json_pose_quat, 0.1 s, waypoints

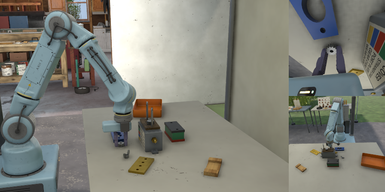R 442 -97 815, 0 1 -100, 100 0 0, 23. Camera 284 -1227 1292, 20 95 -25, 98 -21 -2
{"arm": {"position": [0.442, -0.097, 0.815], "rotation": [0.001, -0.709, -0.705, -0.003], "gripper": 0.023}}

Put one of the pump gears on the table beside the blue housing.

{"arm": {"rotation": [0.002, -0.707, -0.708, -0.003], "gripper": 0.037}}
